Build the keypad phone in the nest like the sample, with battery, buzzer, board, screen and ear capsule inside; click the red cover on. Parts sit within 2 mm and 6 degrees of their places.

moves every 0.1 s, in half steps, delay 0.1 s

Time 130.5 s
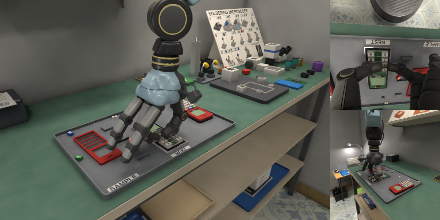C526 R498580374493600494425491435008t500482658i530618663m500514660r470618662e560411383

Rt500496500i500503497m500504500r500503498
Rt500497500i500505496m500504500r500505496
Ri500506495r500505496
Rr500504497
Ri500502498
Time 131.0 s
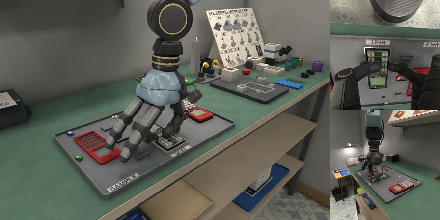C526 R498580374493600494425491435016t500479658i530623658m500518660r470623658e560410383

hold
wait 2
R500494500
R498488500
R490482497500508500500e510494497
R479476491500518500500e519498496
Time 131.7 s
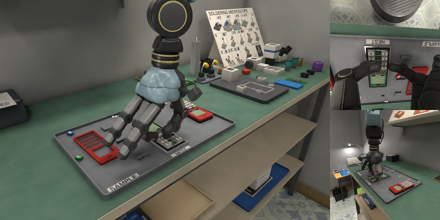C526 R498579374493600494424491435016t500479658i530624657m500518660r470624657e560409383

R458476485500536502500e527520495
R434480478498552502500e525538497
R425486473498562502500e518550498
R423490472500562502500
R423494474502562504500e502564498
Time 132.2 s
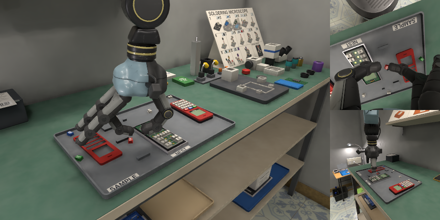C526 R483573369490599497404490473016t500479658i530624657m500518660r470624657e565416382

R421500474501564504500e502578496
R421506472500566504500e495590493
R419512470501566504500e481596492
R415518469502568502500e467602490
R430526475502556502500e467592488
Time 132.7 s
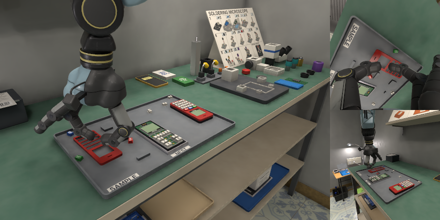C526 R461574362488599504407488534016t500479658i530624657m500518660r470624657e563437381

R456530485502536502500e475566489
R481524492502518502500e487542490
R495516495
hold
R500502500
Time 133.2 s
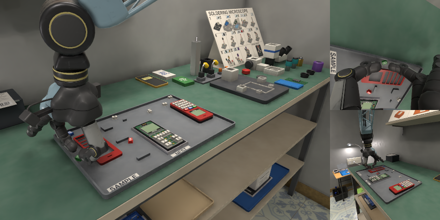C526 R453580359489599507418487555016t500479658i530624657m500518660r470624657e557453379

hold
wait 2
R500506500
R498512500t500502500m500498500
R498512500500498500500t500505500m500495500
R500508500t500505500m500495500
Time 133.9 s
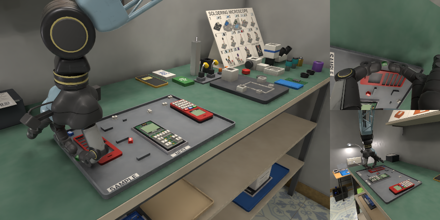C526 R452582359488599507417486555015t500479658i530624657m500518660r470624657e556453378

R500504500t500505500m500496500
Rt500500499i500499501m500499499
Ri500497503r500498501
R500502500i500496504r500497502
Rt500501500m500499500r500496503
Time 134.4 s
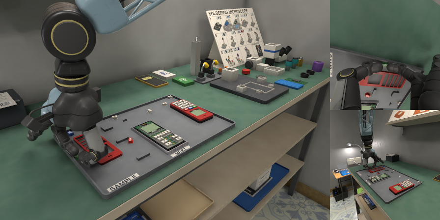C526 R452583359488599507417486554008t500482657i530623658m500514659r470623658e556454378

Rt500501500i500499501r500496503
R500496500r500497503
R500490500
R500488500
R500488500r500499501
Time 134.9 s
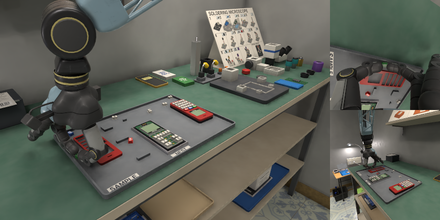C526 R452581359488599507417486554008t500483658i530621660m500514660r470619662e556453379

hold
hold
Rm500498500
hold
R500498500
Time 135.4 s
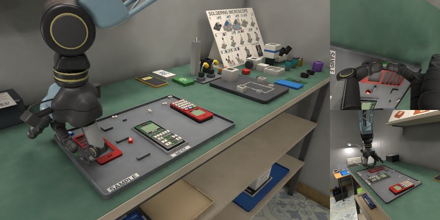C526 R452580359488599507417486554008t500483658i530621660m500514660r470618663e556452379

R508484503500494500500m500498499
R521472509500482500500i500499500e517464506
R544470521500460498500e527432511
R566474534498442498500e527406513
R572480539498436498500i500498502e525402511
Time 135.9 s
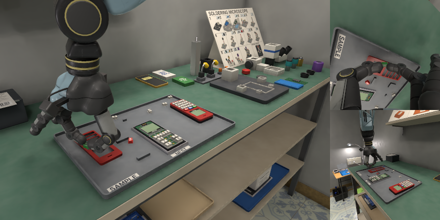C526 R459575362488599505407487535008t500482658i530620661m500514660r470618663e560444380

R572488537498436496500e519416506
R570494535498438496500e507422505
R568500537498440496500e502428504
R568504535500440496500e485432504
R568508535500440498500i500501499e453414508
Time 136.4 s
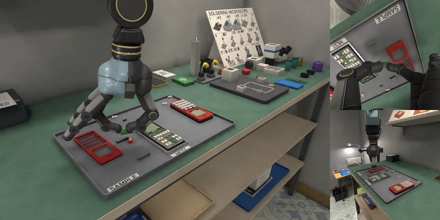C526 R478573372490599498403489477008t500482658i530618663m500514660r470618663e564421382

R568510535500438498500e416408510
R559514531500444496500e410428507
R540516523500462496500i500499500e431462504
R523516513500480498500e466492502
R509514505e486506502
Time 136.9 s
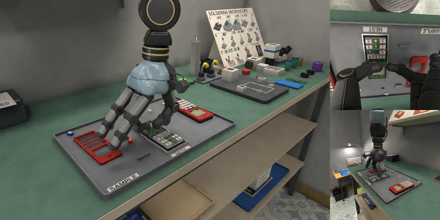C526 R493577379493600494424491436008t500482658i530618663m500513660r470618663e547403384

R502510500
R500508498
hold
hold
hold
R498500500
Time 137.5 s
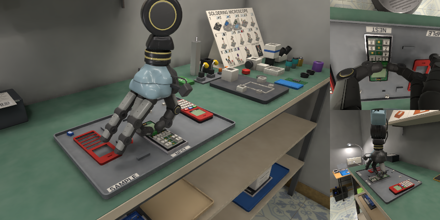C526 R494579380493600494425491435008t500482658i530617663m500513660r470618663e546404384

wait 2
R498504498
R498506498
R498506498
Rm500499499
R500502498
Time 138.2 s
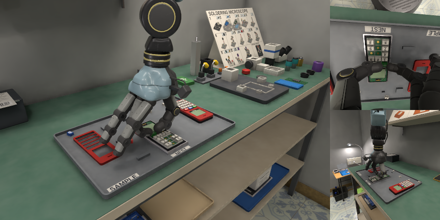C526 R493580379493600494425491435008t500482658i530617663m500513660r470618663e545405384

Rt500499500m500501500
hold
Rt500498500m500502500
Rt500498500i500503498m500504500r500503498
Ri500505496m500503500r500505496
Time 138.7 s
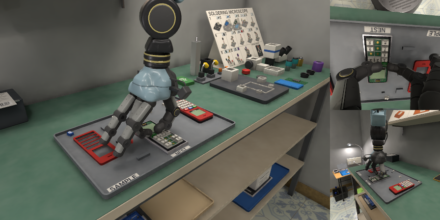C526 R494580379493600494425491435009t500482658i530617663m500514660r470618663e545405384

Ri500506496r500505496
Ri500505496r500504497
hold
hold
R500496500i500503497
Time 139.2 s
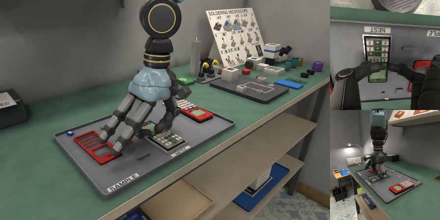C526 R494580379493600494425491435014t500480658i530623659m500517660r470623658e545405384

R500490500r500501499
hold
hold
R500500500
hold
hold
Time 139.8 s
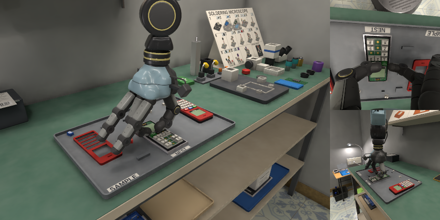C526 R494579379493600494425491435014t500480658i530622659m500517660r470625657e545404384

R500494500t500497500m500504500
R500490500t500493500m500507500
R502488500t500490500m500510500
R504488498500500498500t500488501m500511500
R508490497502500496500t500487502m500512501
R510492497505500495500t500489503m500510503
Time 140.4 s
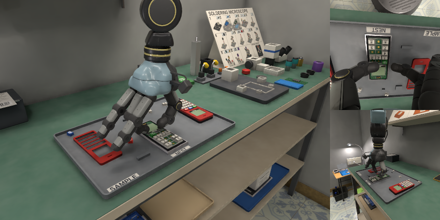C526 R494577379494600494425492435031t500472658i530622659m500526660r470625657e545402384

R514494498505500495500
R516496498505500495500
R517498496505500495500
R517498496505500493500
R516500498505500493500
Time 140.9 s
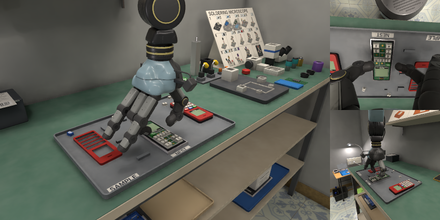C526 R498575379499600499424498435052t500461660i530622659m500536663r470625657e545400384

R514500498507500495500
R516500498507500495500
R514500498505500495500
R508500497502500496500
R504500498
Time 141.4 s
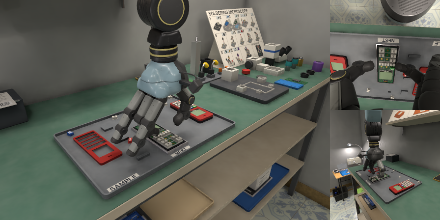C526 R502575378504600504424506435052t500461661i530622659m500536663r470625657e546400384

R502504498500500498500e504506500
R502508500
R500508500
hold
hold
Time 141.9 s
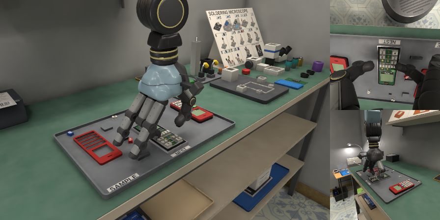C526 R503577378505600504424507435052t500461661i530622659m500536663r470625657e546402384

hold
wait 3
R500504500
R500508500
R500508500
R500506500
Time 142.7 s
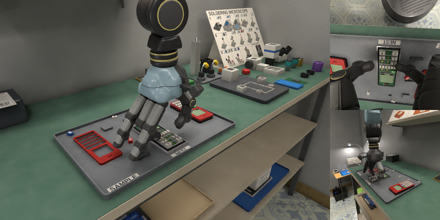C526 R503578378506600504424507435052t500461661i530622659m500536663r470625657e546403384

hold
R502500500
R504500502
R504500502
R502500502m500501500
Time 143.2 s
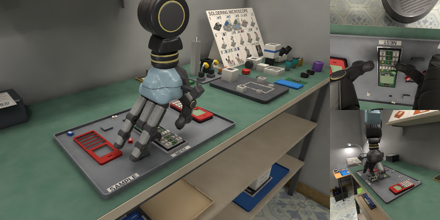C526 R504578379505600504424507435052t500461661i530622659m500536663r470625657e546404384

hold
R500496500m500501501
R498490498
R495490495500500502500
R487494490498500504500
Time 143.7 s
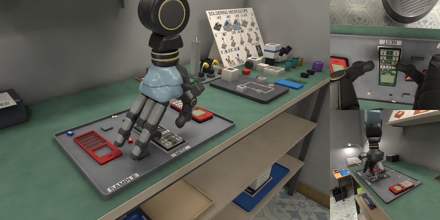C526 R504577379505600504424507435053t500461661i530622659m500537664r470625657e546402384

R482494484495500505500m500499499
R478494481493500505500
R484494484495500505500
R489496491
R497498496498500502500
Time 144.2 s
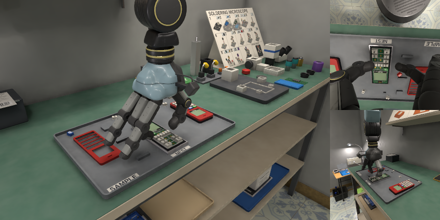C526 R499576375501600500424501435052t500461661i530623659m500536663r470625657e546401384

hold
hold
hold
hold
R499500506502500498500
R498498516e498502500
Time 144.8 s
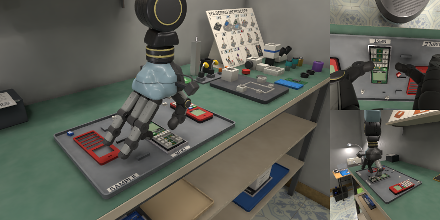C526 R499576374500600500424500435052t500461661i530623659m500536663r470625657e546401384

R498498530505500495500
R499500542507500493500
R497500538505500495500
R499500522502500496500
R501502510
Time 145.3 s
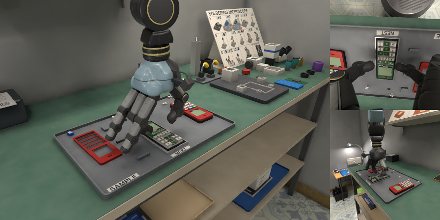C526 R498576382505600503424506435052t500461661i530623659m500536663r470625657e541400384

R500508502
R498508500
R500504500
hold
R500500500
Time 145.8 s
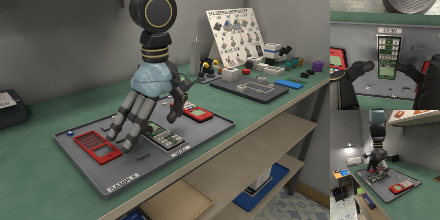C526 R498577384505600504424507435052t500461661i530623659m500536663r470625657e540401384

hold
hold
hold
R500504500
R500508500
R500508500
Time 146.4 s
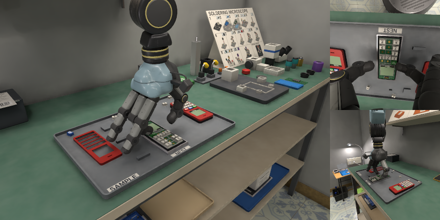C526 R498577384505600504424507435052t500461661i530623659m500536663r470625657e540402384

R500504500
R502502500m500501501
hold
R504502502
hold
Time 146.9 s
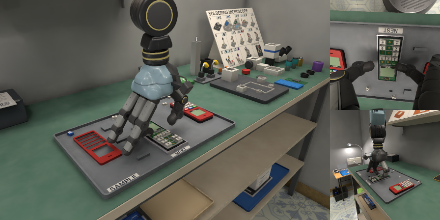C526 R499578384505600504424507435052t500461661i530623659m500536663r470625657e540403384

R502500502
hold
R502496500
R500492498
R495490495500500502500
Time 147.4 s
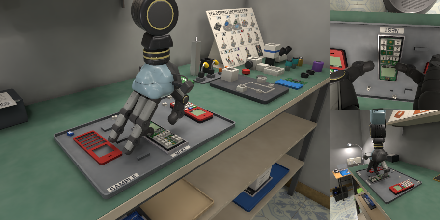C526 R499578384505600504424507435053t500461661i530623659m500537663r470625657e540402384

R487492490498500504500
R482494484495500505500e502498500
R478494481495500505500e502498500
R482494484495500505500e502500500
R489496489e506500499
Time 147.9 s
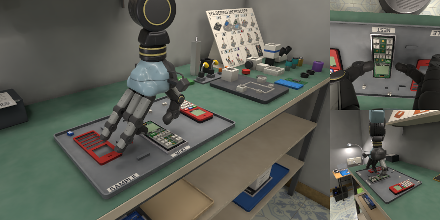C526 R495576381501600501424502435053t500461661i530623659m500537663r470625657e541401384

R495498495498500502500
hold
hold
hold
hold
R499496506t500504497i500502498m500496497
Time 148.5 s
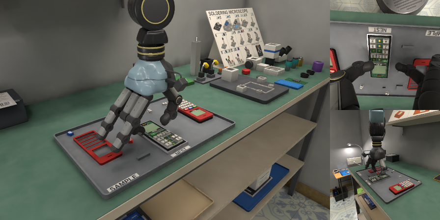C526 R494576380500600500424500435053t500461661i530623659m500537663r470625657e541401384

R498492514500504500500t500508497m500493497
R498492534500510500500t500511497m500490497
R496494552500514500500t500510499m500490499
R492494564500516500500m500490500e508504501
R492496566500516500500t500505500m500489500e516512502
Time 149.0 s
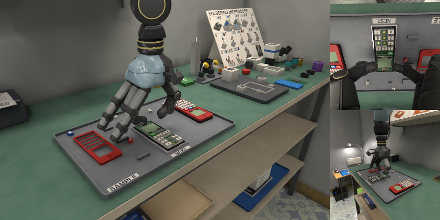C526 R493574388500600500419500441032t500471657i530622660m500526660r470625657e541399384

R494498568500516500500t500507501m500495500e516518502
R492500567500518500500t500509500m500494499e516522502
R492502568502518500500t500498499m500498499e516526502
R494506568502516500500t500497499i500501499m500497499r500497503
R492512566500516500500t500499500i500503497m500498500r500501500
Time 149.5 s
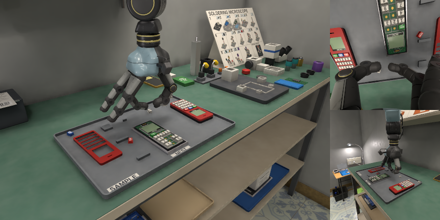C526 R491574407500600500411500455017t500477658i530622660m500517660r470625657e545405384

R493518558500516500500t500505500
R495522542502510500500r500501499
R497524522502506500500t500506500m500499500
R499518508t500501500i500503497m500499500r500499500
R500510502i500502498m500498500r500499501
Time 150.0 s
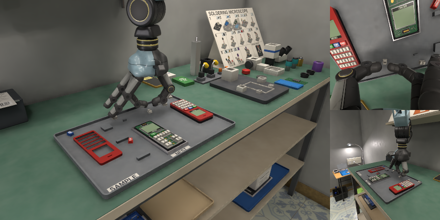C526 R490580418500600499407500464012t500481658i530621661m500516660r470624658e546414385

R500504500t500502500i500504496m500499500r500502498
Rt500501500i500504496r500503497
Ri500505495m500501500r500503497
Rt500501500i500503497r500504496
Ri500503497
Ri500503497
Rt500501500i500503497
Ri500503497
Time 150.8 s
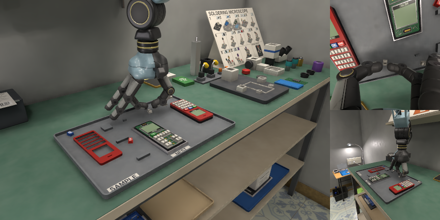C526 R490580418500600500407500464010t500482658i530617664m500515660r470621660e545415385

hold
R500506500i500505496
R500512498500498500500t500502500i500509492m500499500r500503497
R500512498t500505500m500495500
R500508500
Rt500505500m500495500
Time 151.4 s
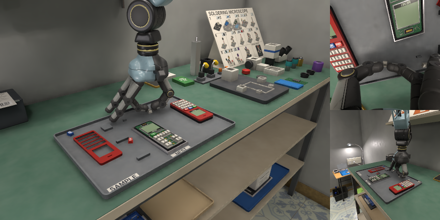C526 R490583418500600500407500463005t500485658i530620662m500513660r470621661e545417385

Rt500501500m500499500
Rt500500499i500504496m500498499r500503497
Ri500503497r500502498
Ri500502498r500501499
R500496500
R500472500m500499499e510480499
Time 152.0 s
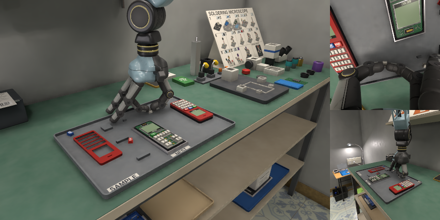C526 R490583418500600500407500463003t500486658i530618663m500512660r470619662e544417385

R500444498500502500500i500503497e514454498
R503426490500508500500t500501499m500498499e515434496
R507426479500516500500e517426492
R513436457500534502500e505422491
R522448436498550502500e494416487
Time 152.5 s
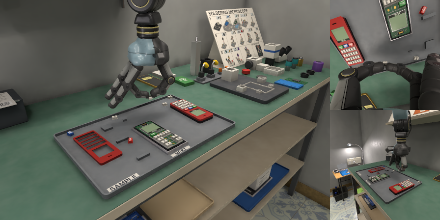C526 R490569416500600500405500469003t500486658i530616665m500512660r470618663e547404384

R523462428498556502500e457416487
R522478432500554502500e433424486
R520488436500552502500
R516494448498542500500
R513500463498528500500
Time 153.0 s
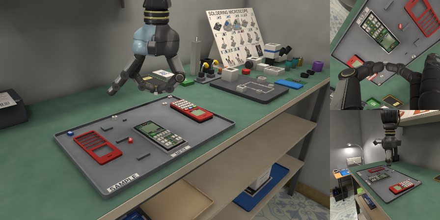C526 R496560399498600501402498518003t500485658i530615665m500512660r470618663e535382380

R509504475498520500500
R509506477498518500500
R507504475500518500500
R507504475500518500500
R505504474500518498500
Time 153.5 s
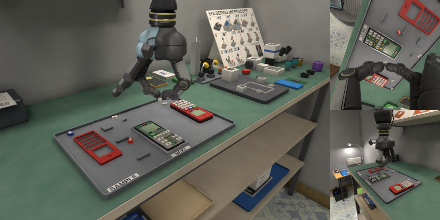C526 R499560391497600501408497539003t500485658i530615665m500512660r470618663e521378378

R507504475500518500500
R507506473500522500500
R510512465500526500500
R513516463500528500500
R512516465500528500500
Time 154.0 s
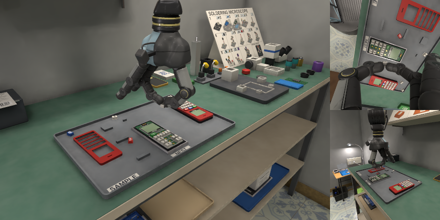C526 R501562383497600501418497557003t500485658i530615665m500512660r470618663e493378371

R512518465500528498500
R510530471500524498500
R507544477500518500500
R504554486
R500554496502502500500
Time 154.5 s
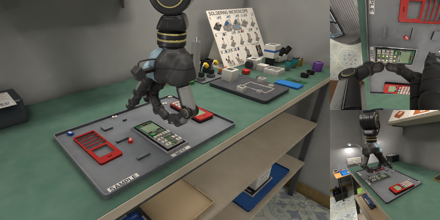C526 R504569375498600502434497575003t500485658i530615665m500512660r470618663e481387368

R500542500
R500526498
R500512498500500500500
R500504500
hold
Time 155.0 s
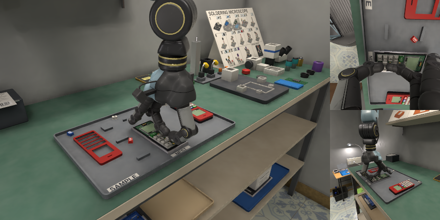C526 R504579374498600502435497576003t500485658i530615665m500512660r470618663e477398369

hold
hold
R500502502
R502506502
R502506502
R500504500t500501500i500505496r500502498
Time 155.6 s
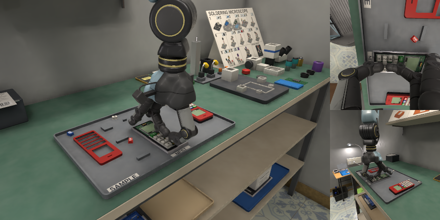C526 R504580375498600502435497576003t500485658i530615665m500512660r470618663e478398369

Rt500501500i500502499m500499500r500501499
Rt500499500i500501500m500501500r500501500
Ri500499501
Rt500498500m500502500
Rt500498500i500503498m500503500r500504497
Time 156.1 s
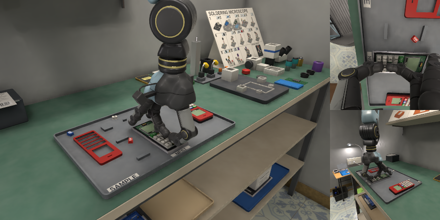C526 R504580375498600502435497576004t500485658i530616664m500512660r470617663e478399369

Ri500506495r500505496
Ri500507494r500505496
Rr500503497
Ri500505496r500503498
Rt500498500i500504496m500501500
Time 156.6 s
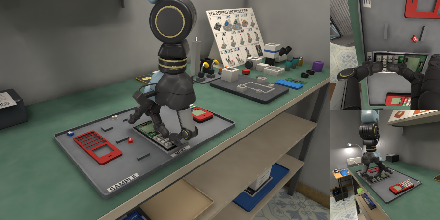C526 R504580375498600503435497576008t500483658i530621661m500515660r470623659e478399369

R500492500t500495500m500505500
R500482502t500492500m500508500
R501474508500506500500t500489500m500511500r500501499
R500472520500514500500t500488501m500511500e535464510
R498474546500530500500t500487501m500512500e564462522
